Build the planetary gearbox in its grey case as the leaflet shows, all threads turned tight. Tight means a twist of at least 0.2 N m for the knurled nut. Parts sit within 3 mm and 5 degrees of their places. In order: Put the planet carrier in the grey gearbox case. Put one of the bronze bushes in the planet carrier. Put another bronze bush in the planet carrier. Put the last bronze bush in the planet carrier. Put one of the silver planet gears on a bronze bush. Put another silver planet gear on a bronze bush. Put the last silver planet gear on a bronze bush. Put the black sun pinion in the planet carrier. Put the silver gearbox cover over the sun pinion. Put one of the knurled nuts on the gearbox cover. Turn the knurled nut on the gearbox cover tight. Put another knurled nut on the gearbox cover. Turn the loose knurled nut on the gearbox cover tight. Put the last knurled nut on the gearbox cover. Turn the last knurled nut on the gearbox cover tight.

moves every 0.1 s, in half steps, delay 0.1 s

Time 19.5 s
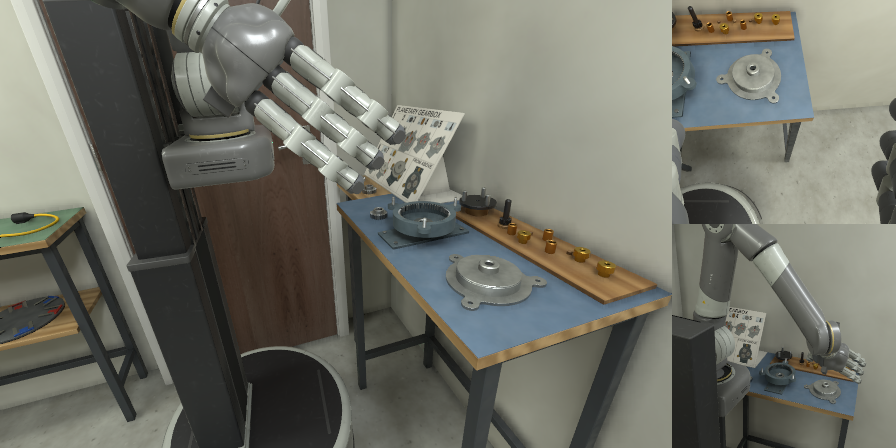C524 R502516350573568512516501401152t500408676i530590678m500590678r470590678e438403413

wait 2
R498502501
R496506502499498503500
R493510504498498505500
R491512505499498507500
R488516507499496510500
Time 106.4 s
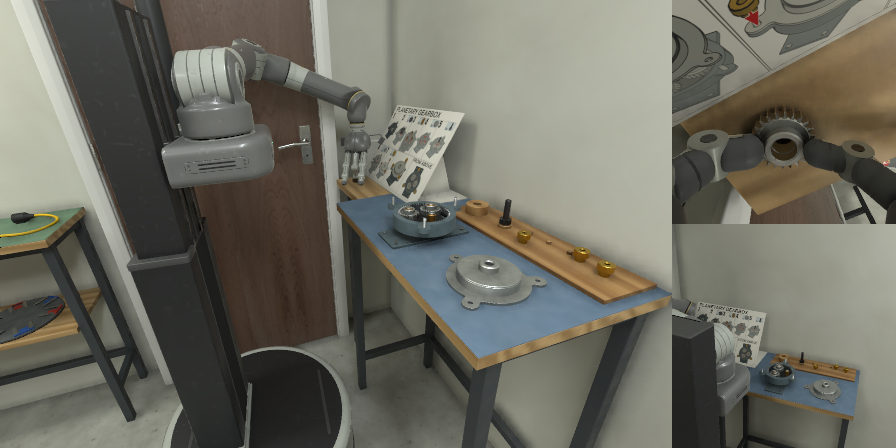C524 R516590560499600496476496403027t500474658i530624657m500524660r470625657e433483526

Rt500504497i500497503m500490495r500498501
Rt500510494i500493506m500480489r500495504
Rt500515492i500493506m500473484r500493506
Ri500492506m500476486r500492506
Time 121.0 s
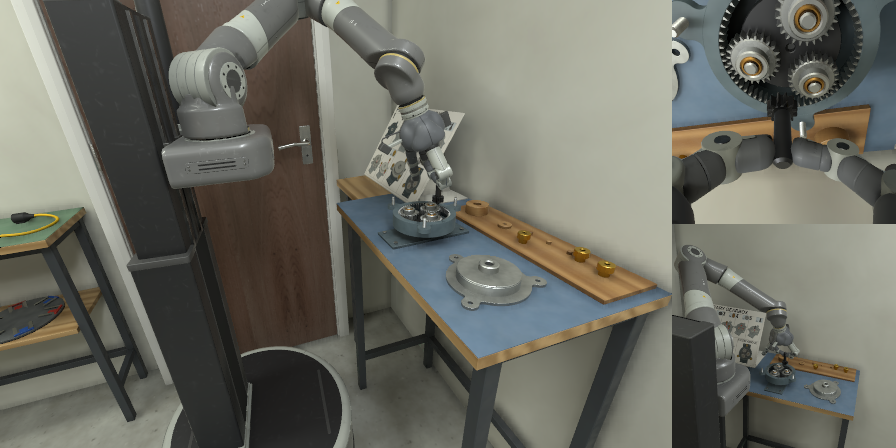C524 R554562437537593500499500600008t500482658i530608671m500514660r470600675e474447503

R478522501501506502500
R493516499
R497506499
hold
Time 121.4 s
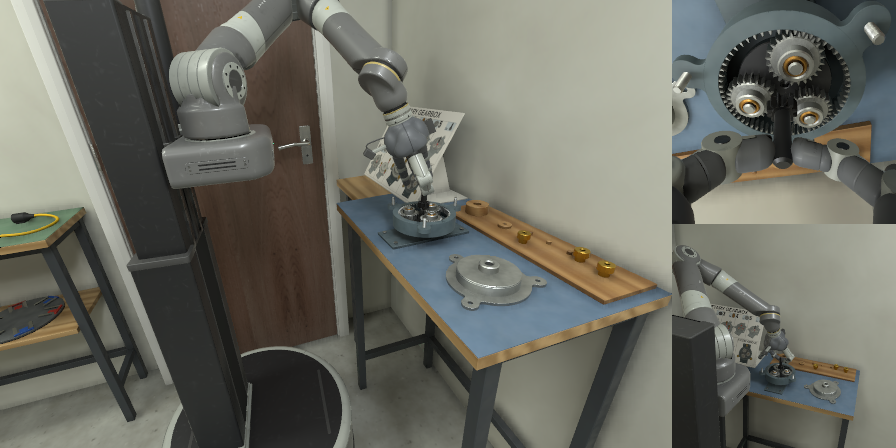C524 R549565437536593499503500600008t500482658i530608671m500514660r470600675e474448504

hold
hold
R501502502504502500500
R501506502506502499500
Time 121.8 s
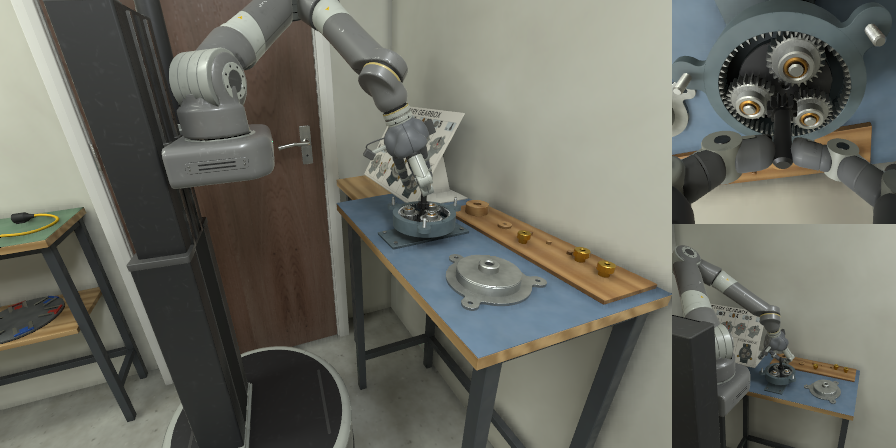C524 R549565437536593500504498600008t500482658i530608671m500514660r470600675e474448503

R502508499504500500500
R500510500
R500510500
R500508500
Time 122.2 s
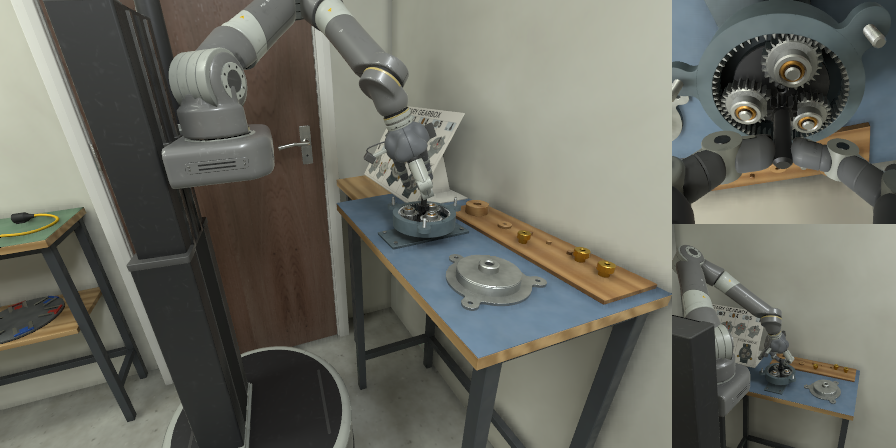C524 R550568437536593502504497600008t500482658i530608671m500514660r470600675e477448502

R500508500
R500508500
R498508501
R500510500
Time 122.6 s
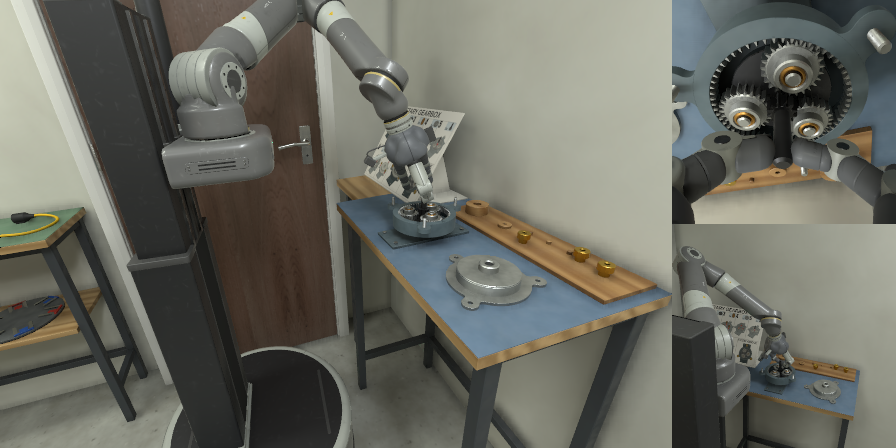C524 R550570437536593502504496600008t500482658i530608671m500514660r470600675e478450503

R499510498
R499508498
R499508498
R500508500
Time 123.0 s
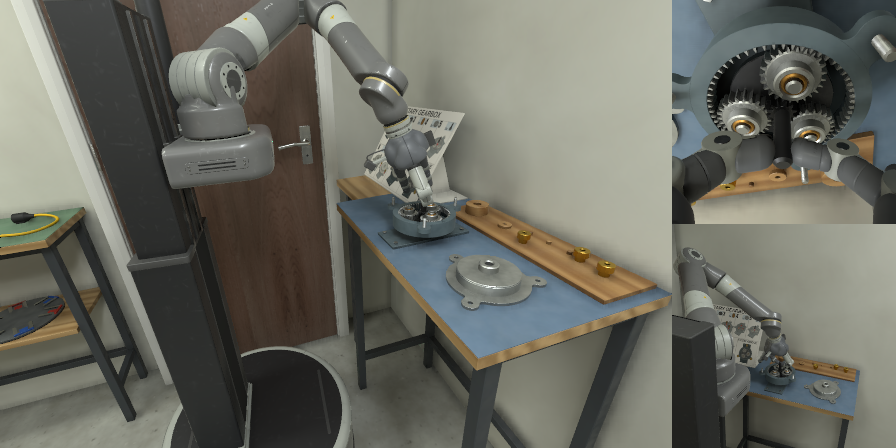C524 R549572437536593502504496600008t500482658i530608671m500514660r470600675e479451503

R500506500
hold
hold
R500500500
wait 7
Rt500504499m500493497
Rt500501500m500498499
Rt500499500m500501500
Rt500498500m500502500
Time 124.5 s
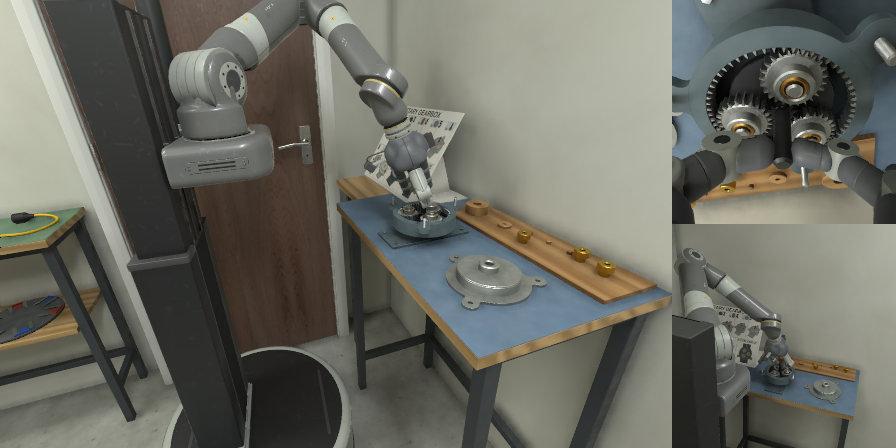C524 R549572437536593502504497600011t500481658i530608671m500515660r470600675e479451503

Rt500496500m500503500
Rt500496500m500503500
hold
Rt500499500i500508494m500503500r500512493
Ri500507495m500502500r500515491
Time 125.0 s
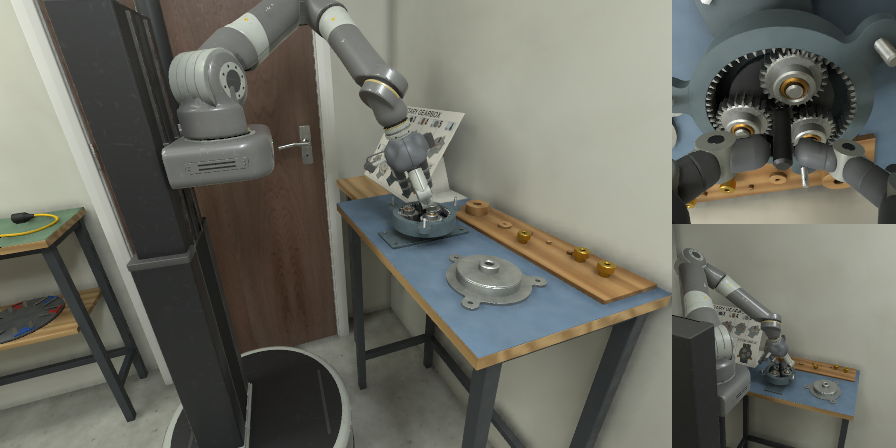C524 R549572437536593502504496600018t500477658i530608670m500518660r470600674e479451503

Ri500513490r500513492
R500496500i500510492r500507495
R500484500i500505496r500506495
R501470497i500506495r500508494
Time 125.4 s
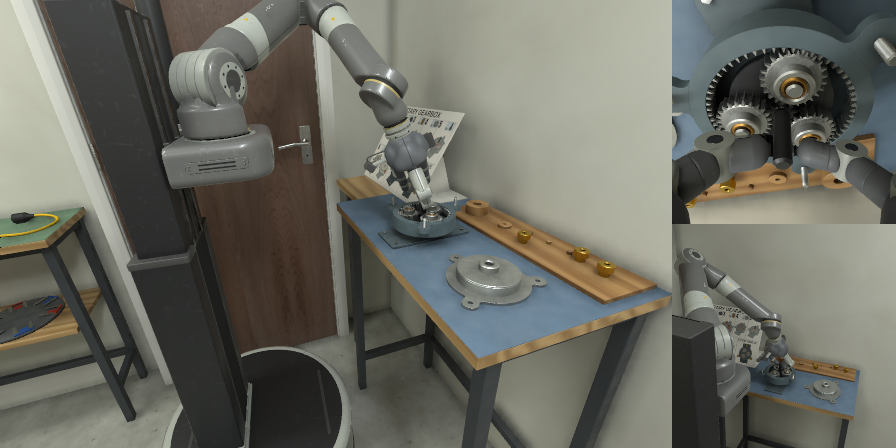C524 R550572437536593502504496600019t500477658i530619662m500520660r470616665e478450502

R504464486501502502500r500507493
R511464469501506506500t500495500m500505500r500506495
R520480441502510512500t500488500i500502498m500512500r500504496e549494464
R530494417504512516500e579510452
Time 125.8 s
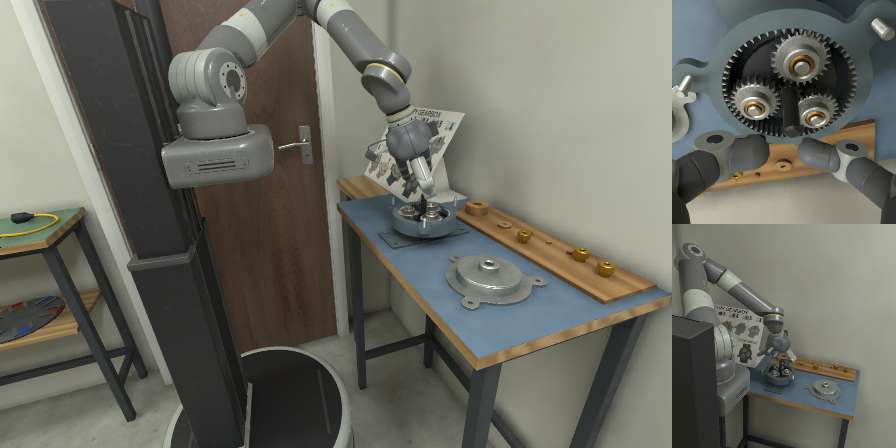C524 R551564432533594502507496600024t500475658i530623659m500523660r470621660e482446497

R533500407503514519500i500502498e589518442
R532500405503514519500i500503497m500503500r500504496e587520434
R531500406503514519500r500503497e583522430
R532500405503514519500e577526428
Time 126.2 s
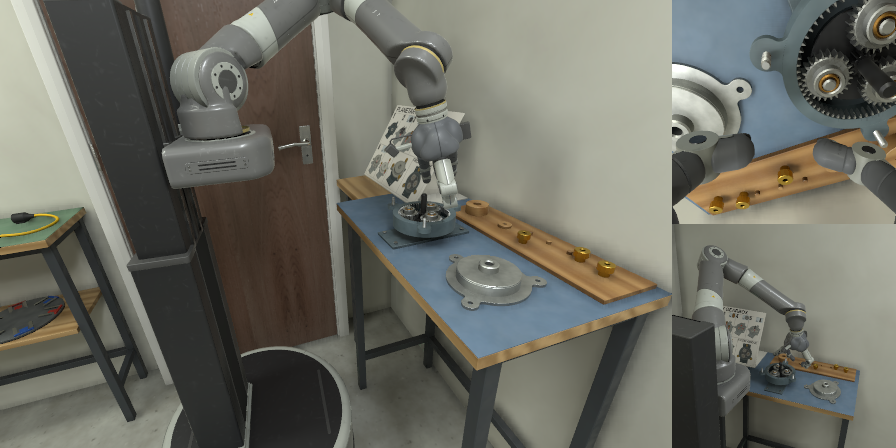C524 R558564411520598502518495598043t500466657i530622659m500532660r470621660e501450482

R532502405503516519500e574532423
R531510410503516519500r500503497
R528526421502512517500
R522544436501510511500
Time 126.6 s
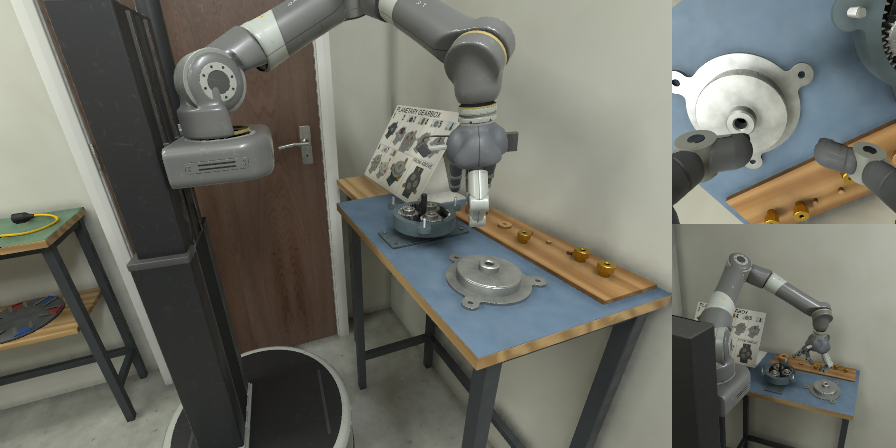C524 R564566391505600503530495595043t500465658i530622659m500532660r470620661e517458464

R515556457500506504500r500503497
R508562477
R502554492r500503497
R500540500r500503497
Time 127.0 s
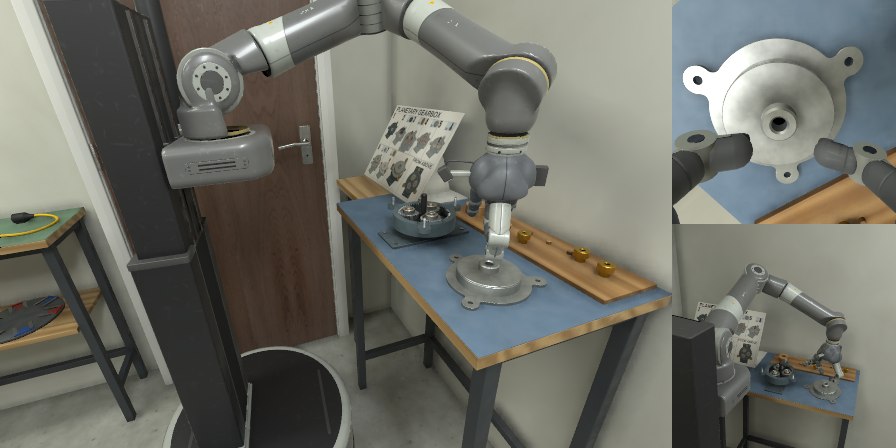C524 R567579382501600504533496594043t500465658i530622659m500532660r470618663e523467457

R499520503r500503497
Rr500503497
Rr500505496
hold
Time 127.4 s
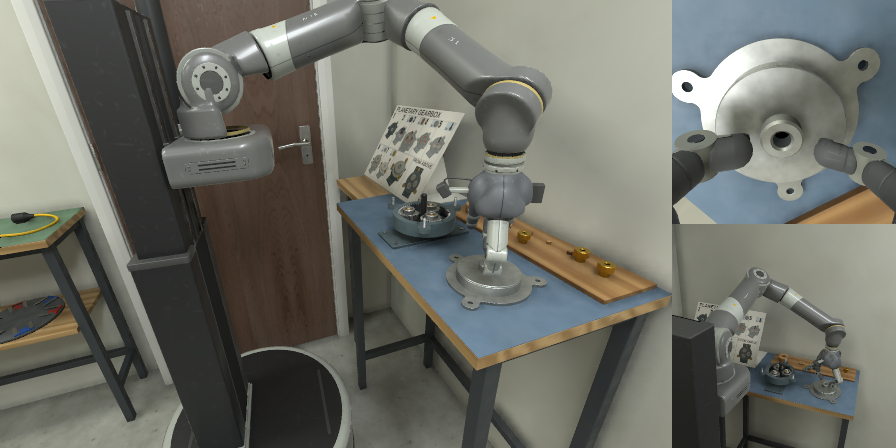C524 R566583382502600504533496594043t500465658i530622659m500532660r470616665e524468457

R500500500
R500508500r500505495
R500516500r500504496
R502518499498498501500r500504496
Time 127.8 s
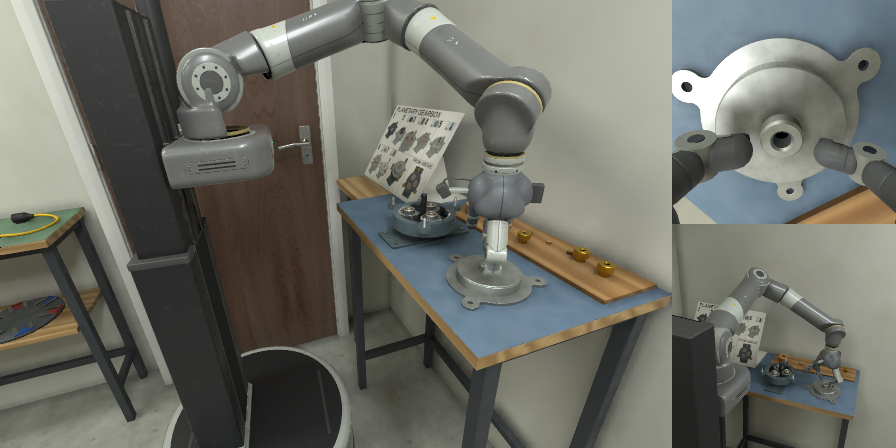C524 R566584382502600504533496594043t500465658i530622659m500532660r470621660e524469457

R502514499r500503497
R500510500
R498508501
Rr500503497
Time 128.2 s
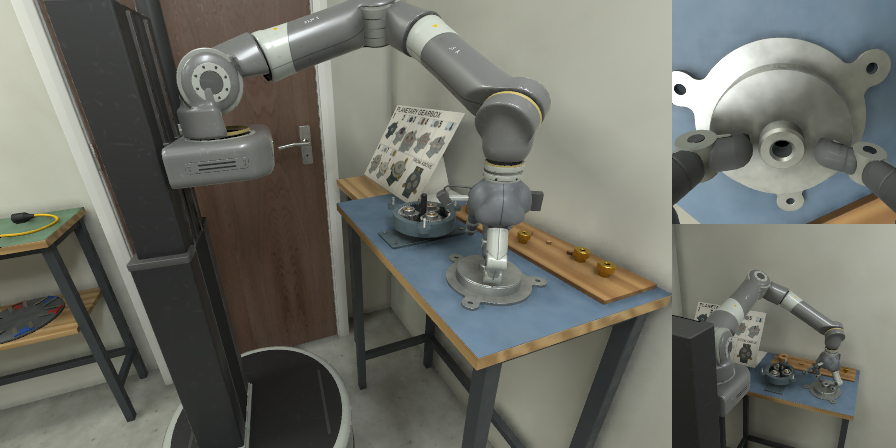C524 R567587382501600503532497595043t500465658i530622659m500532660r470619662e525471457

Rr500503497
Rt500507500i500502498m500495500r500506495
hold
Rm500495500
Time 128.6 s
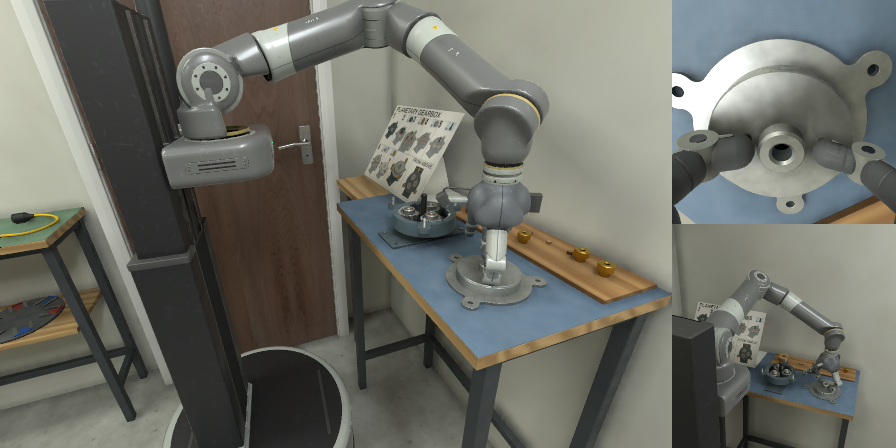C524 R567587382501600503532497595036t500469658i530621660m500529660r470622660e525471457

Rt500499500i500503497m500495500
Rm500495500
Rt500501499i500503497m500495498
Rt500508497i500500499m500487494r500497503
Rt500514494i500497503m500480489r500493506
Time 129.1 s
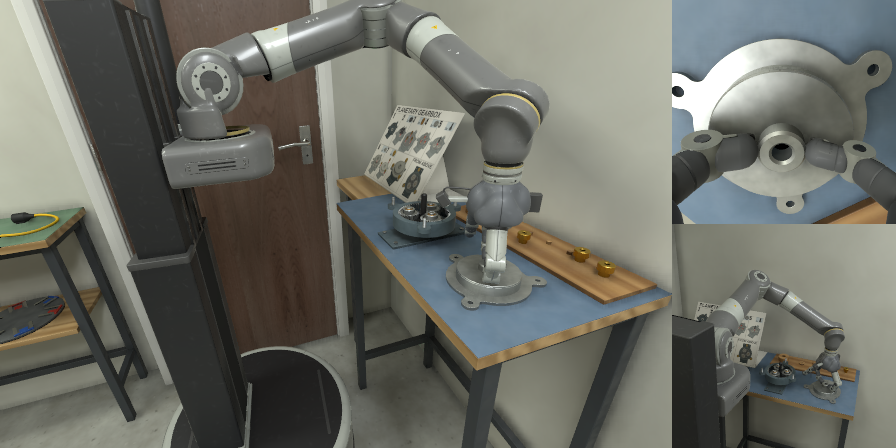C524 R567587383501600503532497595032t500470658i530620661m500525660r470624657e525471457

R499496498t500514494i500494505m500479489r500491508e501504502
R500482500t500515494i500494504m500477489r500492506e497496504
R500464500i500493505m500477488r500491506e493480504
R500444500t500516493i500495504r500494504e489468504
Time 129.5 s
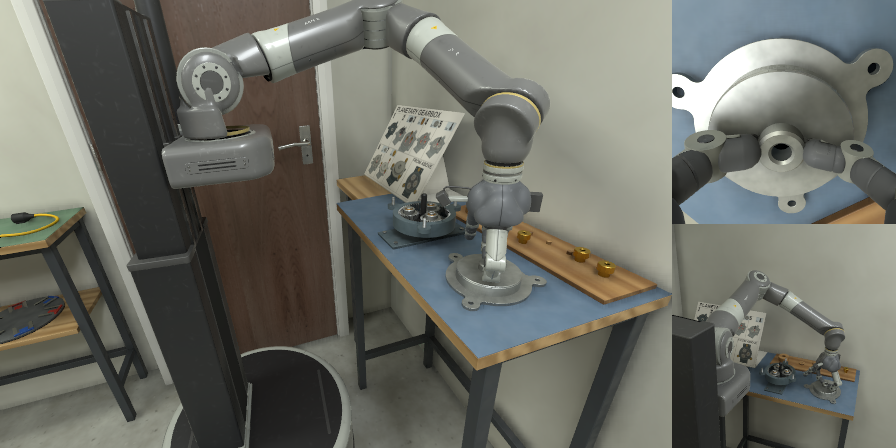C524 R567585382501600503532497595028t500472658i530612667m500523659r470612667e524470458

R501428502i500493504
R498414508i500496502r500502498
R493410517i500499500
R487414534501498502500
